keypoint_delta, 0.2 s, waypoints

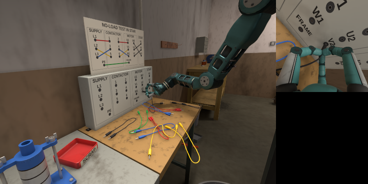R 54 276 959, -77 34 54, 36 -47 80, 1, tips 0 -9 137, 7 4 136, -8 4 137. Base. Camera 381, -1 27 96, 100 4 0

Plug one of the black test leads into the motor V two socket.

R492499506502498504499502496t500500499i497499500m501499499
